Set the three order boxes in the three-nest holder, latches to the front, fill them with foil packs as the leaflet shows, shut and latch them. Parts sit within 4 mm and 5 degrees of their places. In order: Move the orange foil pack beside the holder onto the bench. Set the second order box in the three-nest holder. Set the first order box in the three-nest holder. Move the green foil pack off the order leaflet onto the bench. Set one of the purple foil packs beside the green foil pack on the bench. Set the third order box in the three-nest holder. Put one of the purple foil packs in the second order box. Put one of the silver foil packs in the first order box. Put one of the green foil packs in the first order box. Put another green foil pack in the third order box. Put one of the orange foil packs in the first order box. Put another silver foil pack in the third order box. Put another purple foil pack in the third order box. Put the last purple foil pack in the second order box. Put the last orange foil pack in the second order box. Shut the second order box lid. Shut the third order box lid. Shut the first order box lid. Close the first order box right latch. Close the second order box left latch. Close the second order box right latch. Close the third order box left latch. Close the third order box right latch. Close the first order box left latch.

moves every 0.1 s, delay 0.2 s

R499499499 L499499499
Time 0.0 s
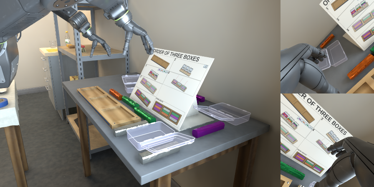C519 R497528448500600500592500539081t513490603i518589604m503590605r489590602l476588586e460481363 L447542532500600500408500460080t513510603i518411604m503410605r489410602l476412586e360466545

hold
Li501500500r500509501l500502501
Lm501500500r500536496l502520506
Li502500500m502500500r502554473l505545497
Lr502543457l506551473
Lr502520462l503532461
Lr501503481l501510471
Ll500500486
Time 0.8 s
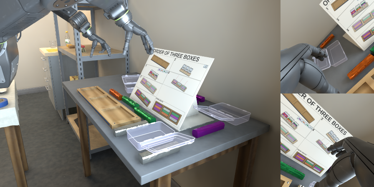C519 R497527448500600500592500539081t513490603i518589604m503590605r489590602l476588586e460481363 L447542532500600500408500460080t513510603i520411604m505410605r491464577l481458582e360466545

Lr500499496
hold
Ri501500500r500491501l500498501
Rm501500500r500464495l502480506
Ri502500500m502500500r502447473l505455497
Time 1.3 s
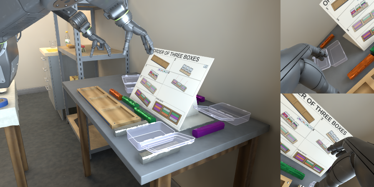C519 R497527448500600500592500539081t513490603i518589604m503590605r489590602l476588586e460481363 L447542532500600500408500460080t513511603i520411604m505410605r492466556l482468551e360466545

Rr502457456l506449473
Rl503468461
Rl502490471
Rl500500486
Rr500501496l501501495
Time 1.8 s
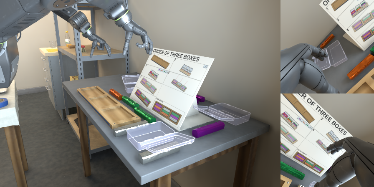C519 R497527448500600500592500539081t513490603i520589604m505590605r491533563l482532564e460481363 L447542532500600500408500460080t513511603i520411604m505410605r492466556l482468551e360466545

L499499501
L497498507500498499500
L493495516500495498500
Rr500500499 L488492529501491497500e481503504
L482490541501487496500e472504505
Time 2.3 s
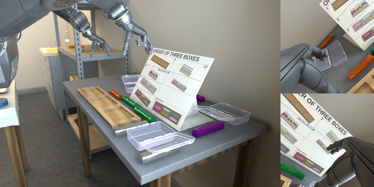C519 R497527448500600500592500539081t513489603i520589604m505590605r491534556l482533550e460481363 L447542533500600500408500460080t513511603i520411604m505410605r492466556l482468551e360467545

L475489552500483495500e464507505
L468490559498480494500e457513507
L461494564496478493500e451521509
L456502564494477492500e448530510
L454512559492476492500e449541511
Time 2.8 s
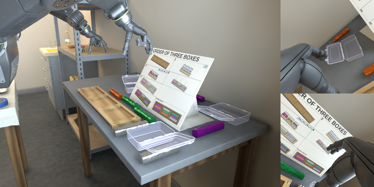C519 R497527448500600500592500539081t513489603i520589604m505590605r491534556l482533550e460481363 L440538549506600500417505445080t513511603i520411604m505410605r492466556l482468551e347469547

L456524550489477493500e454549511
L463536537486480493500e463559512
L475547522484484494500e474566513
L491556504483488495500e486572514
L509560486482494496500e503574515
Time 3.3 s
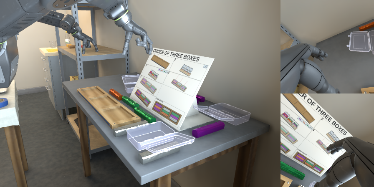C519 R497527448500600500592500539081t513489603i520589604m505590605r491534556l482533550e460481363 L424543571518598491439504421080t513511603i520411604m505410605r492466556l482468551e327485551

L527559468483500498500e520574515
R500500499 L542553453485506499500e536571514
L552544442489511501500e550555513
L559533433494516502500e563541510
L561521429500519503500e571523508
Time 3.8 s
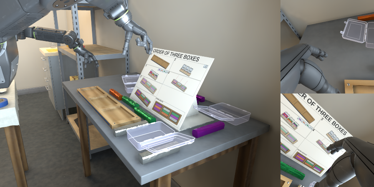C519 R497527448500600500592500539081t513489603i520589604m505590605r491534556l482533550e460481363 L427566566525592469445487418080t513511603i520411604m505410605r492466556l482468551e328513557

L559512430505521503500e574508505
L552504436510520504500e573496501
L545499445514520504500e570486497
L538494456517518504500e563478494
L531491466519516503500e557471491
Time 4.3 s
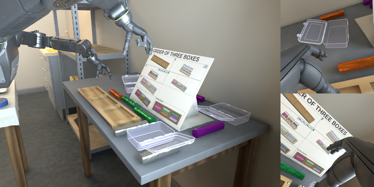C519 R498528448500600500592500539081t513489603i520589604m505590605r491534556l482533550e460481364 L450576540513592463427483433080t513511603i520411604m505410605r492466556l482468550e354524560

L525489476519513503500e549467490
Re501501502 L520488485519511502500e540467489
L515488492517508502500e533470488
L511489496514506501500e524475490
L507491498511504501500e517481492
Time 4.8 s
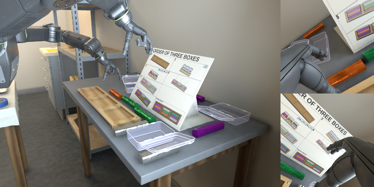C519 R498528448500600500592500539081t513489603i520589604m505590605r491534556l482533550e460481363 L463573527502599485415494448080t513511603i520411604m505410605r492466556l482468550e376513557

L504494499e510487495
Le506494497
hold
hold
L499499500
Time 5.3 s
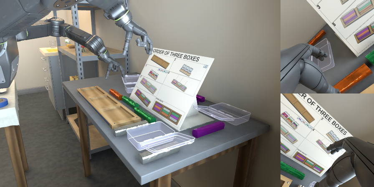C519 R497528448500600500592500539081t513489603i520589604m505590605r491534556l482533550e460481363 L466570527500600499412500452080t513511603i520411604m505410605r492466556l482468550e383506554

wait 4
L498499499
hold
hold
hold
R507506491t500501500i500497501m500499500 L499511500t500499500i500503501m500501500
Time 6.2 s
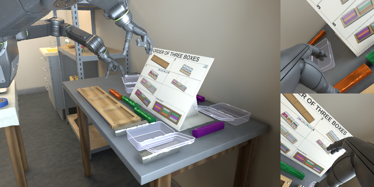C519 R497528448500600500592500539081t513489603i520589604m505590605r491534556l482533550e460481363 L466570527500600500412500452080t513511603i520411604m505410605r492466556l482468550e382505554

R516513482500499500500t500506501i500491501m500493500 L499523499t500494501i500509501m500507500
R528520468500498500500t500511501i500486501m500488500 L499534499t500489501i500514501m500512500
R538525458500497500500t500515501i500488500m500488500 L499538498t500485501i500512500m500512500
R543531452500496500500t500513500i500490500m500488500 L498537498t500487500i500510500m500512500
R544536451t500512500i500489500m500488500e496526474 L498533498t500488500i500510500m500512500
R540545455500497499500t500512500i500489500m500488500e498527480 L498528499t500494500i500504500m500507500e508512497
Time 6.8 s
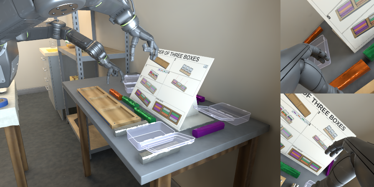C519 R505533440500600500591501541064t513500605i520575606m505579605r491534556l482533550e460486358 L466579527500600500412500452064t513500605i520425606m505421605r492466556l482468550e384510554

R535553461500497499500t500506500i500496500m500493500e500525487 L498522500t500495500i500504500m500505500
R529562468t500504500i500496500m500495500 L499514500t500496500m500501500
R524567473500498499500t500499500i500499500m500499500 L499507500t501486498i500507499m500506499r500500498l501499498
R518569478t500507499i500494499m500496499r500500499l500500499 Lt500499500i500501500m500501500r500500499l501499500
R514568482500499499500t500501500i500499500m500498500r501500500l500499500 Lm500501500r500500501
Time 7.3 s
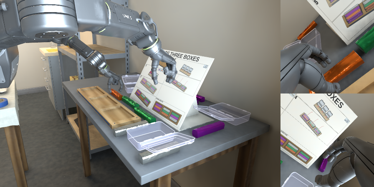C519 R521551423499600500589501545037t513514605i520564606m505564605r491534556l482533550e459497350 L466590526500600500412500452042t513488605i520433606m505433605r492466556l482468550e386515553

R509557487t500507499i500496499m500496499r500500499e506522506 Lr500500501l500500501
R506544492500499500500t500499500i500502500m500500501r500500501e506517508
R503526496m500501500r499500500e504510506
R501513498e503505505
hold
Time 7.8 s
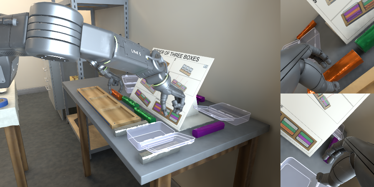C519 R527576416500600500588500547028t513519604i520559605m505560605r492534555l482532550e461507350 L466591526500600500412500452039t513486605i520435606m505435605r492466556l482467550e386515552

hold
hold
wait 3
R498498501
hold
hold
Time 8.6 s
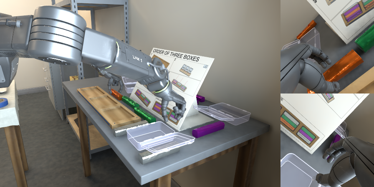C519 R528580416500600500588501547032t513517604i520562605m505562605r491534555l482532550e461508351 L466591526500600500412500452039t513487605i520435606m505435605r492466556l482467550e386515552

hold
L499501500t500496500i500503500m500503500
L499503500t500494500i500506500m500505500
hold
Lt500495500i500506500m500505500
Lt500496500i500506500m500505500
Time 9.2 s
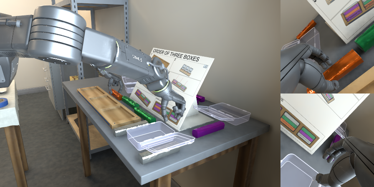C519 R528579416500600500588501547032t513517604i520562605m505562605r491534555l482532550e461508351 L466591526500600500412500452031t513483605i520439606m505438605r492466556l482467550e386515552

Lt500496500i500506500m500505500
Lt500499500i500502500m500501500
L499497500t500493498i500503499m500502499r500500499l500500499
L499488500t501487497i499506498m500504498r500500497l500500498
L499477502t501484495i499508497m500506497
L496469510l501500498
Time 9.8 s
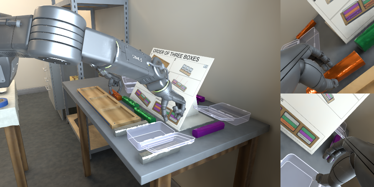C519 R528579416499600500588501547032t513517604i520562605m505562605r491534555l482532550e461508351 L466592526500600500412500452025t513480605i520443606m505442605r492466555l482467550e386516552

L491467521t502485496i499509498m500507498r500500498l501499498
L485472539r500500498
L479479555500499500500r500500498l500500498
L475487566e454494514
L473491571r500500498l500500498e457496511
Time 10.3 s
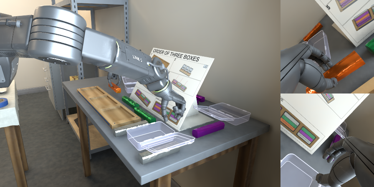C519 R528579416499600500588501547032t513517604i520562605m505562605r491534555l482532550e461508351 L464581532500600500412500452022t513478604i520444606m506443605r492466552l483466547e380511555

L472495572e460497508
Re501499501 L472497573501499500500e464500505
L472499573r500499498l500499498e468501504
L472500573
L472502573
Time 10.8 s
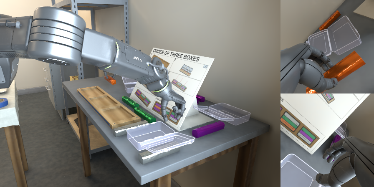C519 R527579416499600500588501547032t513517604i520562605m505562605r491534555l482532550e461508351 L454578559500600500413500452022t513478604i520444606m506443605r492466549l482466545e362509560

L472504572500499500500
L473507571r500499499
L474510567
L478510555501499500500
L483509541
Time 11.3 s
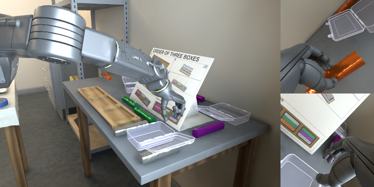C519 R527579416500600500588501547032t513517604i520562605m505562605r491534555l482532550e461508351 L443579588500600499413499451022t513478604i520444606m506443605r492465547l482465543e354511561

L490505524
hold
L498500503
hold
hold
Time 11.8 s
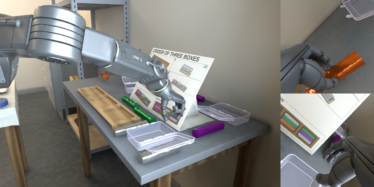C519 R528579416500600500588501547032t513517604i520562605m505562605r491534555l482532550e461508351 L437583604500600499413499450022t513478604i520444606m506443605r492464547l482465543e354514561

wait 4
L500499498
hold
hold
hold
R499517499t500502500i500498500m500498500 L498502500497499497500
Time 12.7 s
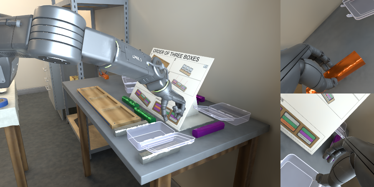C519 R528579416500600500588501547032t513517604i520562605m505562605r491534555l482532550e461508351 L437583604500600500413500450022t513478604i520444606m506443605r492464547l482465543e354514561

R499533499t500504500i500496500m500496500 L498506500495498495500
R499542500t500504500i500496500m500496500 L498513500495498495500
R499538500t500504500i500496500m500496500 L499517499t503485496m499507498r499499500
R499525499t500503500i500496500m500496500 L499517499e507504499
R499513499t500503500i500496500m500496500 L499514499
Rt500503500i500496500m500496500
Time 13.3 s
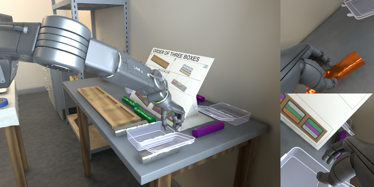C519 R528590416499600500588501547024t513521604i520558605m505558605r491534555l482532550e463513354 L437586605504600495414501448022t513479604i520444606m506443605r492464547l482465543e355516560

Rt500503500i500496500m500496500 L499504499
Rt500503500i500496500m500496500
Rt500503500i500495500m500495500
Rt500504500i500495500m500495500
R499498499i500495500m500495500
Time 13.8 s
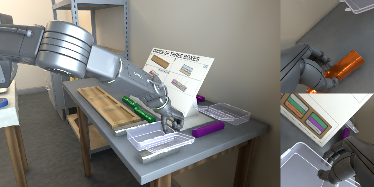C519 R528593416500600500588501547014t513525604i520551605m505551605r491534555l482532550e463514354 L437590605504600495414501448022t514479604i520444606m505444605r491464547l482465543e356517560

R500493500494500501500t499504500i500495500m500495500
R500486501489500503500t499504500i500495500m500495500e506486514 Lt500485496m500506498e502501500
R499476502489499503500t500504500e505482512
R496468504492498502500t500501500m500499500e502480506
R485468513496493501500t501511496i498495498m500495497r501500499l500501499e499482500
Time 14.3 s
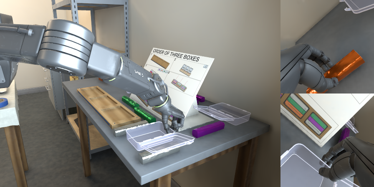C519 R528592416498600495588504547001t512530604i520544606m505544605r491534555l482532550e464513356 L437590604504600495414501448022t514479604i520444606m505444605r491464547l482465543e356517560

R471473524499487501500t503522490i497490495m499490494r501500497l501500498e498485498
R457481537500480502500t504530484i496486493m498486491l501500498e500489502
R447487547500476502500l501500498e502491507
R441491553500475502500t504528485i496486493r500500498l501500498e505493514
R438493556500475502500r500500498l500500498e507495519 L499499499
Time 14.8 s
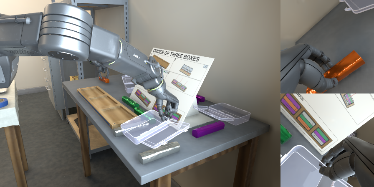C519 R521581422498599488582509557000t512532604i520542605m505542605r492534553l483533549e464506356 L437590604504600495414501448022t513479604i520444606m505444605r491464547l482465543e356517560

R437495556500476502500r500500498l500500498e509496526
R437496556500477502500e510496531
R437497556500477502500r499500498l500500498e510496535
R437498556500478502500e510497540
R437499556500478502500e509498545
